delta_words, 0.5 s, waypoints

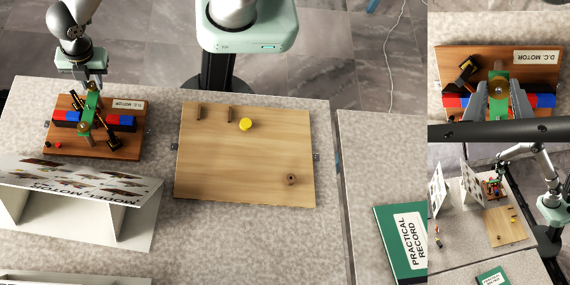R -265 802 548, 0 100 0, 100 0 4, 27. Base. Camera 923, 6 90 44, 100 -6 0

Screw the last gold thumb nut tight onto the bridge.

R left 1 near 1 cw 65 close 27 B500500500
